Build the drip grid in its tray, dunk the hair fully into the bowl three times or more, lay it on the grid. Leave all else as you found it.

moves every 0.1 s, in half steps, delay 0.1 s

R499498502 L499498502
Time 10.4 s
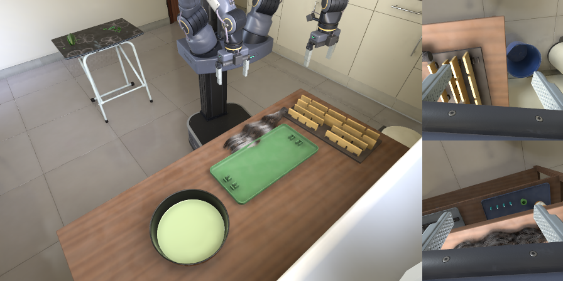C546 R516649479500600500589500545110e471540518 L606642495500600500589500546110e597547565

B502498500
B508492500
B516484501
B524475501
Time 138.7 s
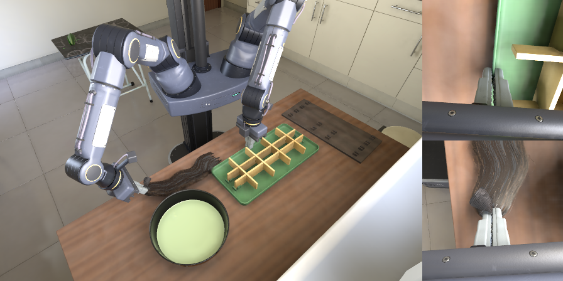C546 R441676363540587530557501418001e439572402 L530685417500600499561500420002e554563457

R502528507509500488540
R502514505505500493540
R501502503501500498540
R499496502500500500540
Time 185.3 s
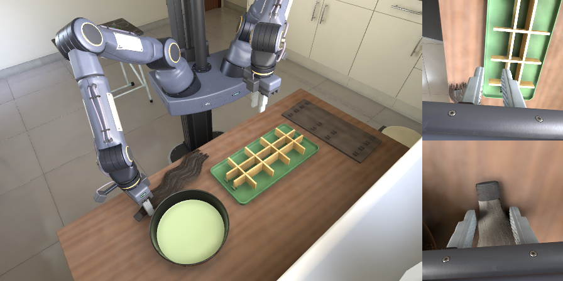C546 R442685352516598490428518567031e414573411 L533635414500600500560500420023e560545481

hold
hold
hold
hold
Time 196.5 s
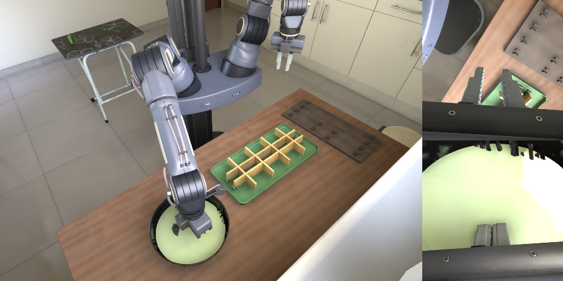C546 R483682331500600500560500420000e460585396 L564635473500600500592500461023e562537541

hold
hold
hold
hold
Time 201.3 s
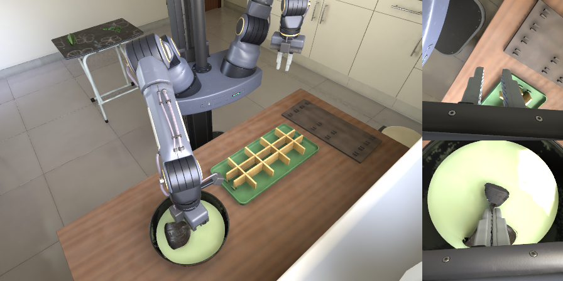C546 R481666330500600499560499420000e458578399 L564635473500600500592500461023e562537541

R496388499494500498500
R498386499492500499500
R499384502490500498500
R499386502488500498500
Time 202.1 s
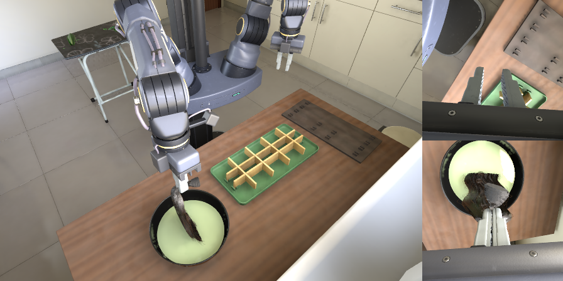C546 R480619330504599484560485421000e454558412 L564635473500600500592500461023e562537541

R501384503476500495500
R499392502478498496500
R491444495
R482502486
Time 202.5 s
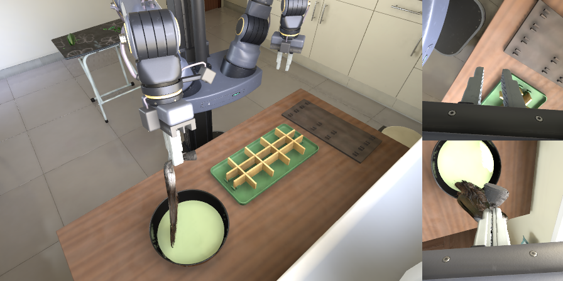C546 R480596330507595469559471425000e451550421 L564635473500600500592500461023e562537541

R475560482506502502500
R472588483511502504500e495530464
R477604487515500506500
R482608491516500504500
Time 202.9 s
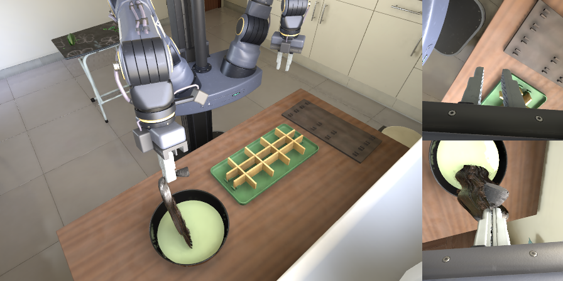C546 R475610326504597474559477423000e450554417 L564635473500600500592500461023e562537541

R491610496516500502500
R494610500516500504500
R497608501514500503500
R499610502512500502500
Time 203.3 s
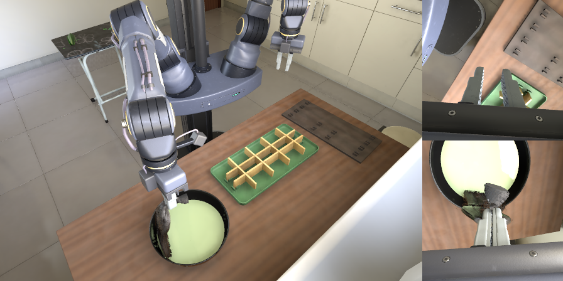C546 R473634324502599486560488421000e451563408 L564635473500600500592500461023e562537541

R501608503512500502500
R504606506510500502500
R516606515508500501500
R526604523506500500500
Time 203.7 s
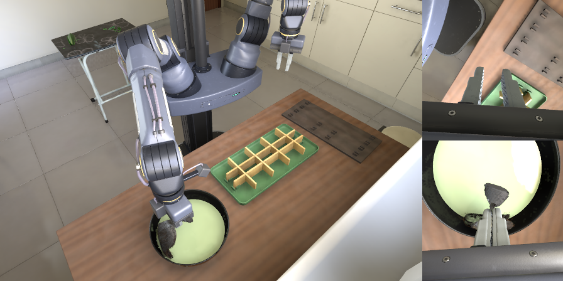C546 R474657325500600494560495420000e454573401 L564635473500600500592500461023e562537541

R534600528506500500500
R536592529506500500500
R527570523
R518546515502500501500
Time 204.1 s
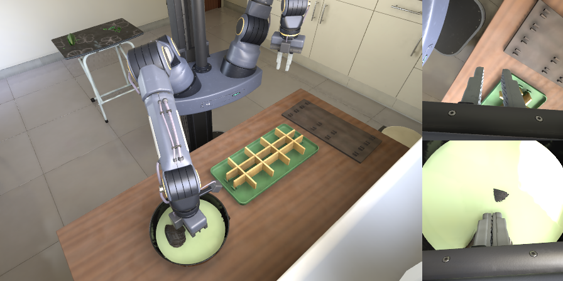C546 R481678330500600499560500420000e458582397 L564635473500600500592500461023e562537541

R509522510
hold
hold
hold
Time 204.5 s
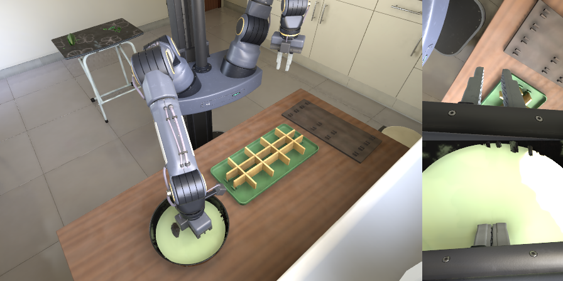C546 R483682331500600500560500420000e460585396 L564635473500600500592500461023e562537541

hold
hold
hold
hold
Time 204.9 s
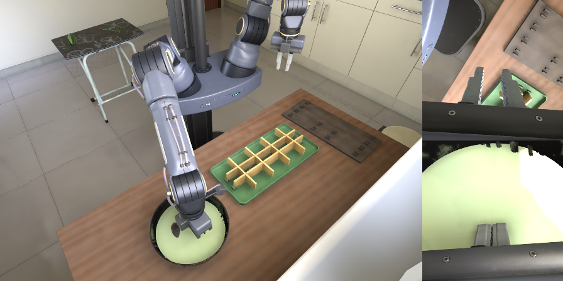C546 R483682331500600500560500420000e460585396 L564635473500600500592500461023e562537541

hold
hold
hold
hold
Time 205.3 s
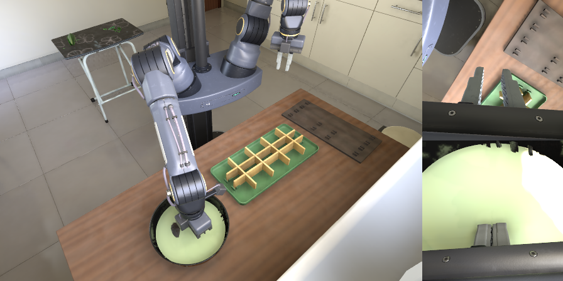C546 R483682331500600500560500420000e460585396 L564635473500600500592500461023e562537541

hold
hold
hold
hold
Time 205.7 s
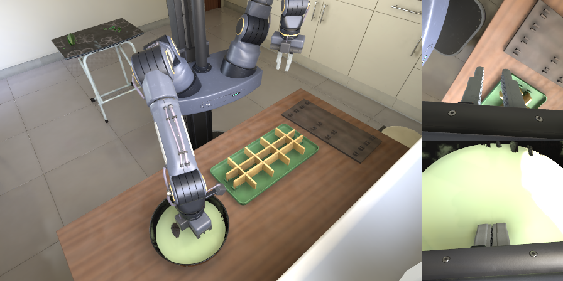C546 R483682331500600500560500420000e460585396 L564635473500600500592500461023e562537541

hold
hold
hold
hold
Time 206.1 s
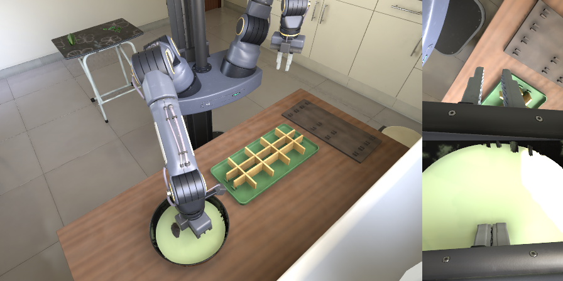C546 R483682331500600500560500420000e460585396 L564635473500600500592500461023e562537541

hold
hold
hold
hold
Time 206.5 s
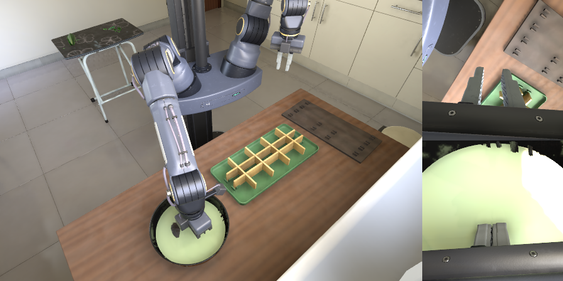C546 R483682331500600500560500420000e460585396 L564635473500600500592500461023e562537541

hold
hold
hold
hold
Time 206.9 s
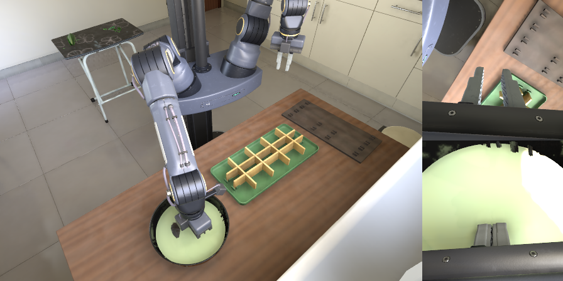C546 R483682331500600500560500420000e460585396 L564635473500600500592500461023e562537541

hold
hold
hold
hold
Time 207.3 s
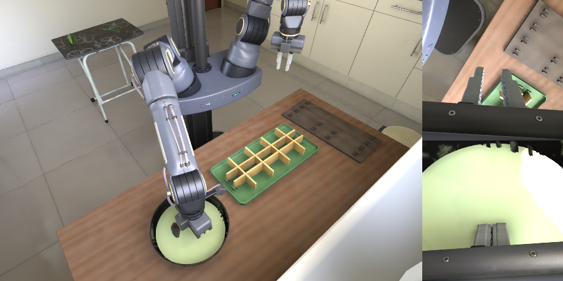C546 R483682331500600500560500420000e460585396 L564635473500600500592500461023e562537541

hold
hold
hold
hold
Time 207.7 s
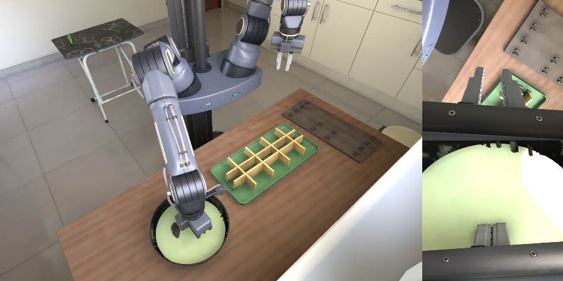C546 R483682331500600500560500420000e460585396 L564635473500600500592500461023e562537541

hold
hold
hold
hold
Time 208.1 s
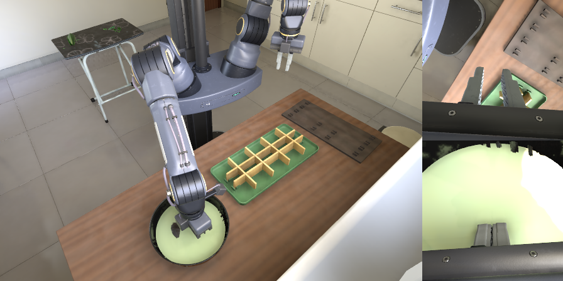C546 R483682331500600500560500420000e460585396 L564635473500600500592500461023e562537541

hold
hold
hold
hold
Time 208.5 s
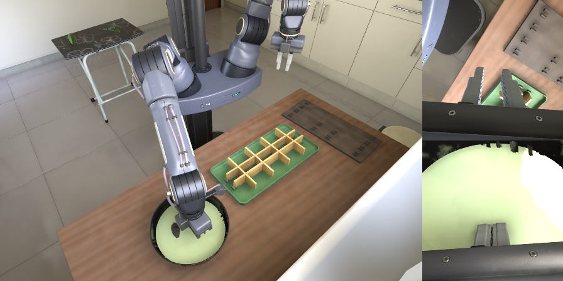C546 R483682331500600500560500420000e460585396 L564635473500600500592500461023e562537541

hold
hold
hold
hold
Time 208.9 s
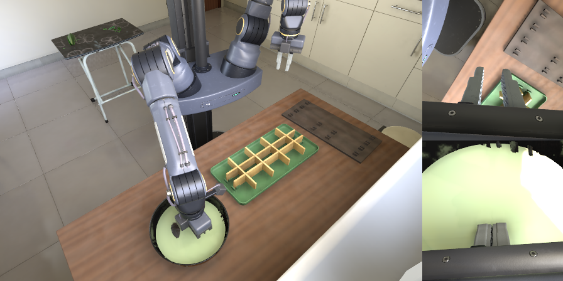C546 R483682331500600500560500420000e460585396 L564635473500600500592500461023e562537541

hold
hold
hold
hold
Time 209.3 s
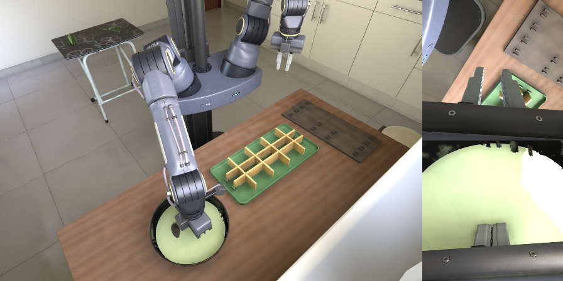C546 R483682331500600500560500420000e460585396 L564635473500600500592500461023e562537541

hold
hold
hold
R498482499
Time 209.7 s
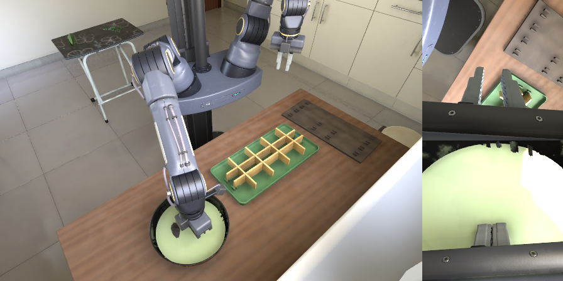C546 R483682331500600500560500420000e460585396 L564635473500600500592500461023e562537541

R494460498
R491428495
R490402494
R491388495498500499500e483454521
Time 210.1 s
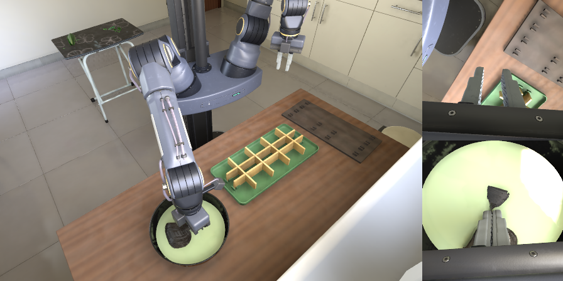C546 R481672331500600500560500420000e459581398 L564635473500600500592500461023e562537541

R493386497496500499500e482454523
R494386500494500500500
R497388501492500499500
R500384500490500498500
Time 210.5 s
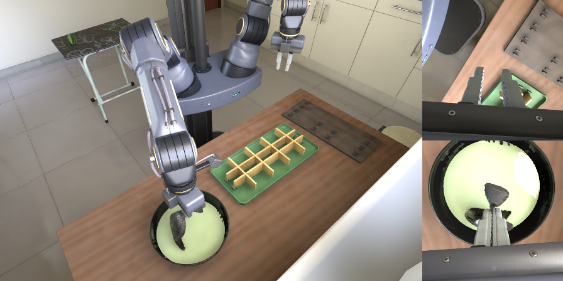C546 R480648330500600496560497420000e456571403 L564635473500600500592500461023e562537541

R499386502488500498500
R499384502486500497500
R499386502484500496500
R499384502482500497500
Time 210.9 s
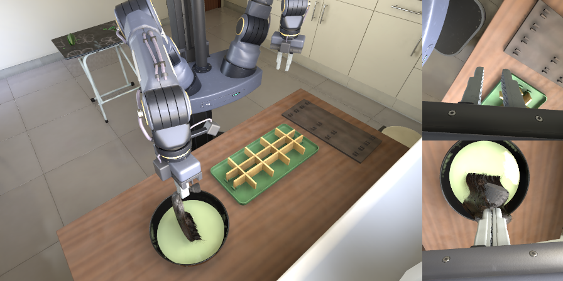C546 R480622330503599486560487421000e453558412 L564635473500600500592500461023e562537541

R499384502478502496500
R499388502476500495500
R499390502476500495500
R499412502482500497500
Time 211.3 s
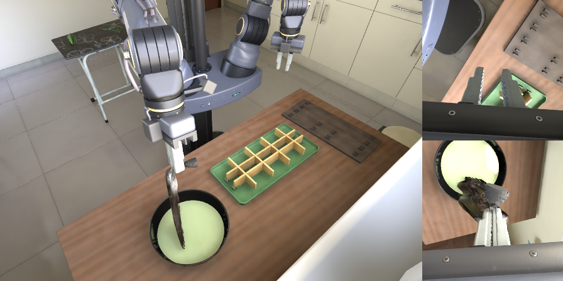C546 R480601330506596472559474424000e451552419 L564635473500600500592500461023e562537541

R501440503488500498500
R502470501
R499488502
R499498502
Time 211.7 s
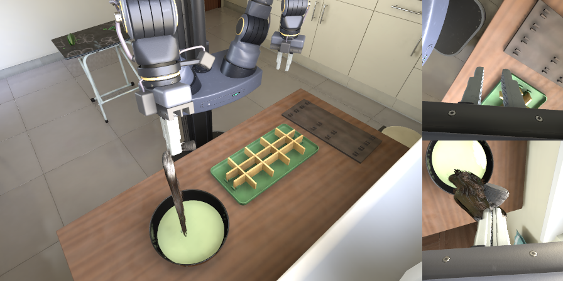C546 R480590329507593465558468426000e450549423 L564635473500600500592500461023e562537541

hold
hold
hold
hold
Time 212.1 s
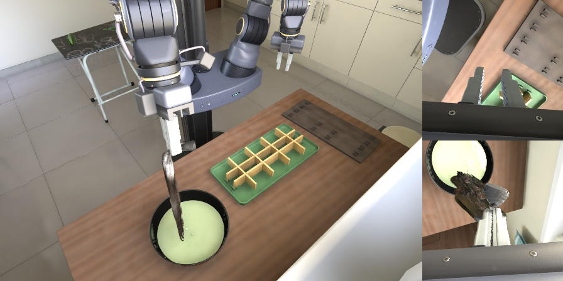C546 R480591329507593465558468426000e450549423 L564635473500600500592500461023e562537541

hold
hold
hold
hold
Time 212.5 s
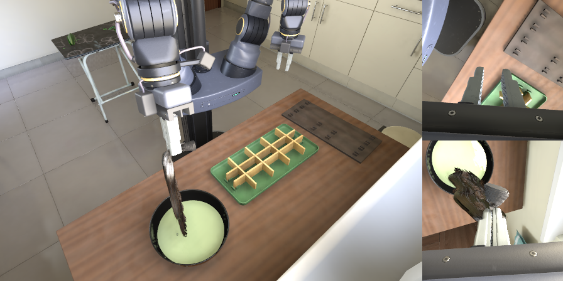C546 R480591329507594465558468425000e450549423 L564635473500600500592500461023e562537541

hold
hold
hold
hold
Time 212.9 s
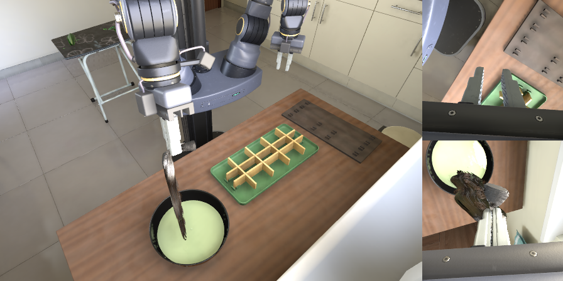C546 R480591329507594465558468426000e450549423 L564635473500600500592500461023e562537541

hold
hold
hold
hold
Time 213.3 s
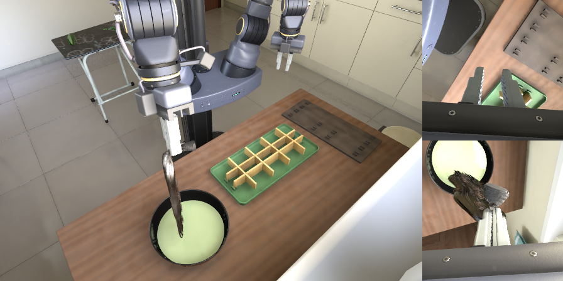C546 R480591329507594465558468426000e450549423 L564635473500600500592500461023e562537541

hold
hold
hold
hold
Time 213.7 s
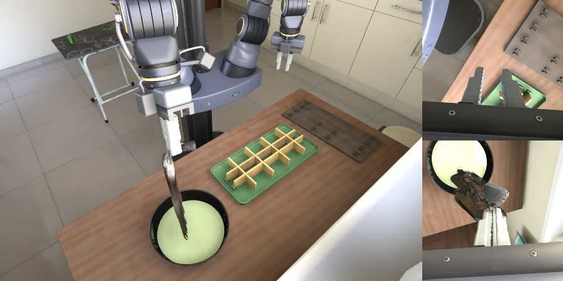C546 R480591329507594465558468426000e450549423 L564635473500600500592500461023e562537541

hold
hold
hold
hold
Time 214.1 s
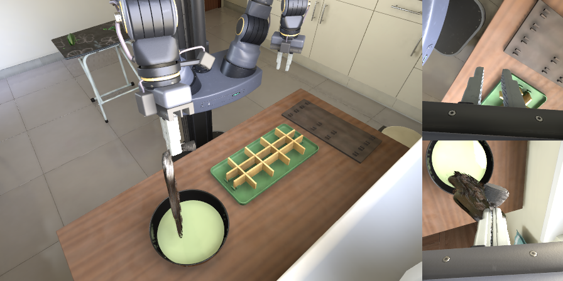C546 R480591329507594465558468426000e450549423 L564635473500600500592500461023e562537541

hold
hold
hold
hold
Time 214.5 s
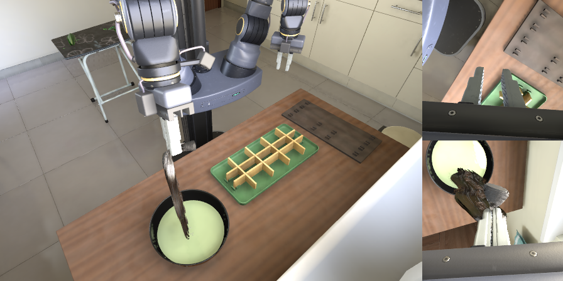C546 R480591329507594465558468426000e450549423 L564635473500600500592500461023e562537541

hold
hold
hold
hold
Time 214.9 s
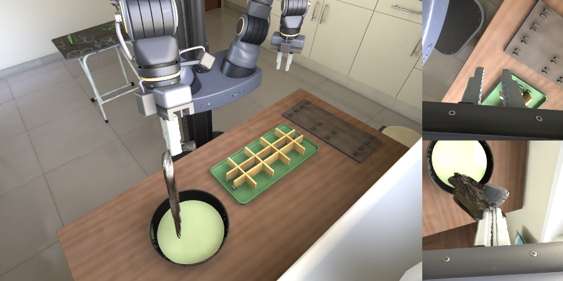C546 R480591329507594465558468425000e450549423 L564635473500600500592500461023e562537541

hold
hold
hold
hold
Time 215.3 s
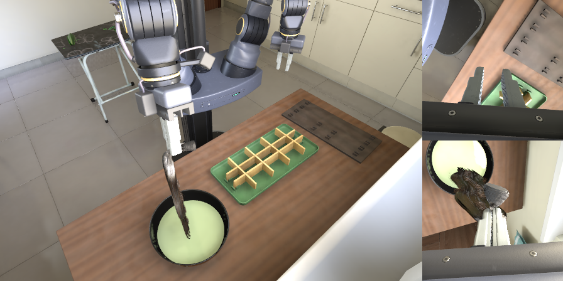C546 R480591329507594465558468426000e450549423 L564635473500600500592500461023e562537541

hold
hold
hold
hold
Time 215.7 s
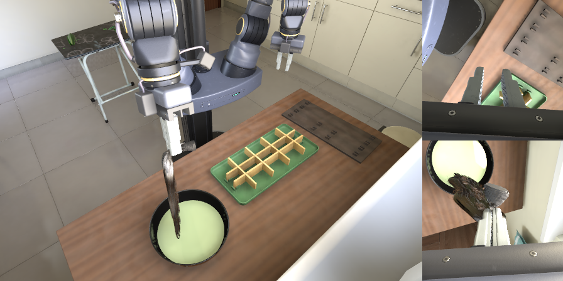C546 R480591329507594465558468425000e450549423 L564635473500600500592500461023e562537541

hold
hold
hold
hold
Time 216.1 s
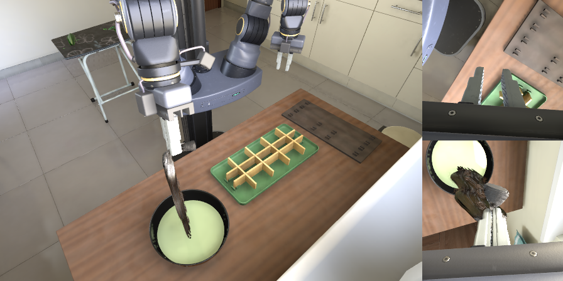C546 R480591329507594465558468426000e450549423 L564635473500600500592500461023e562537541

R505498510
R511498521
R521496534503500499500
R528496545504500500500
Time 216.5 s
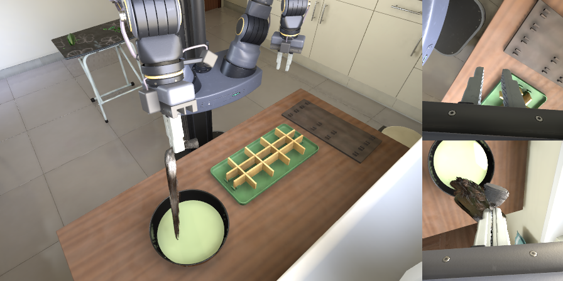C546 R482591332507594466558468425000e450548424 L564635473500600500592500461023e562537541

R534496552506500500500
R539498560507500498500
R548498574509498499500
R557498586509498499500
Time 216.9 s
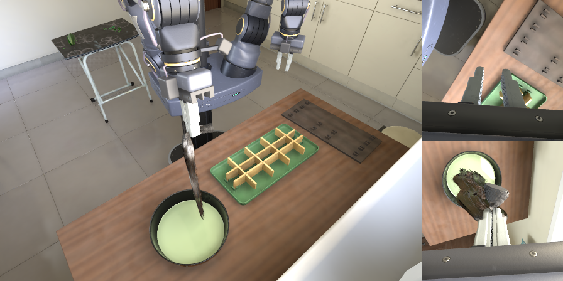C546 R491591345508595471559472424000e450543431 L564635473500600500592500461023e562537541

R563498593511500498500
R566502596513500499500
R562514588515500501500
R561530581514500503500e514498503
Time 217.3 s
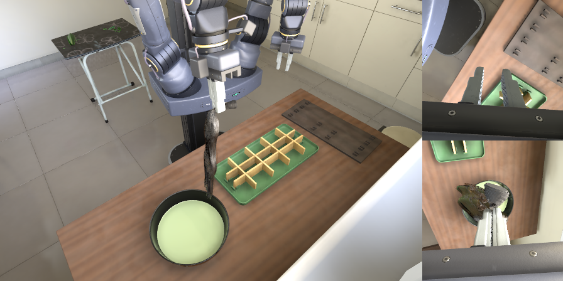C546 R503591362509597478559477422000e450540436 L564635473500600500592500461023e562537541

R561540575516500504500
R560544572516498504500
R560552566515498506500
R560564562513500505500
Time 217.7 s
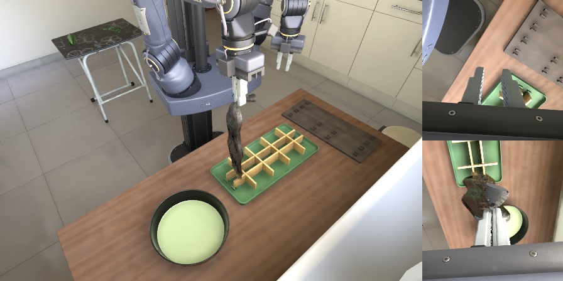C546 R518602379505599490560489421000e456541436 L564635473500600500592500461023e562537541

R561576554511500504500
R555580547510500506500
R555584545509500505500
R557584546507500503500
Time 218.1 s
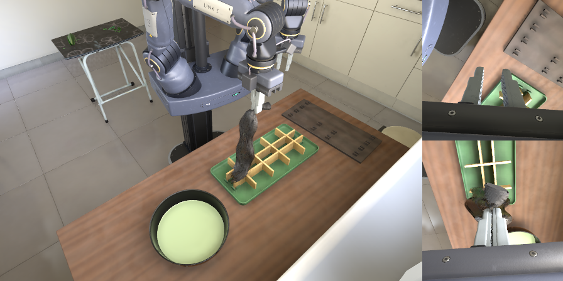C546 R529617388501600497560497420000e464543434 L565635473500600500592500461023e562537541

R558584548504500501500
R559584547
R557582546
R559584547
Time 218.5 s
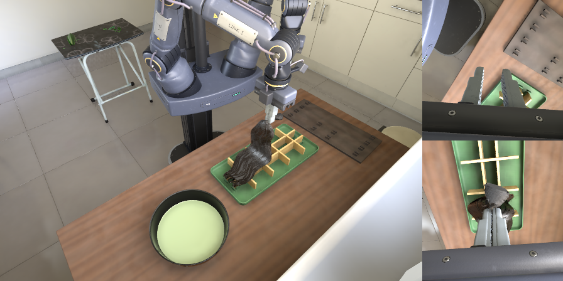C546 R542635398499600500560500420000e476547432 L565635473500600500592500461023e562537541

R557582546
R555582545
R554582544
R549578538e559546497
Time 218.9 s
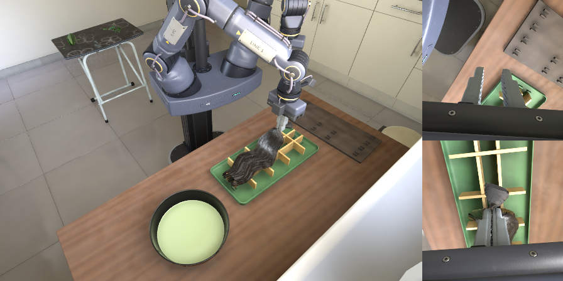C546 R554654407499600500560500420000e489555432 L565635473500600500592500461023e562537541

R541568533
R532558527
R527548523
R524540520
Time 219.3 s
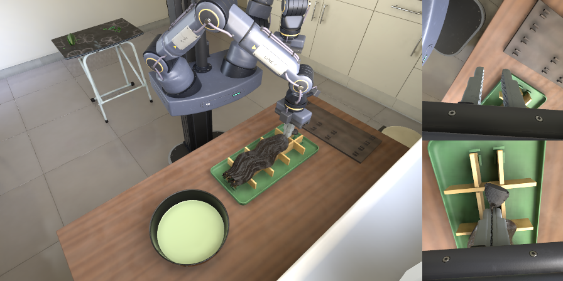C546 R563668414499600499560500420000e501563432 L565635473500600500592500461023e562537541

R516532513
R508522507
R499510502
R497502501
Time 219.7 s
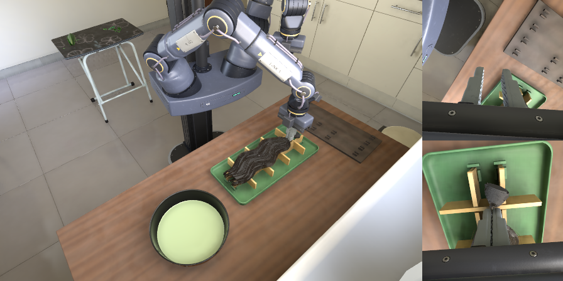C546 R566674416500600499560500420000e506568433 L565635473500600500592500461023e562537541

R497500501
hold
hold
hold
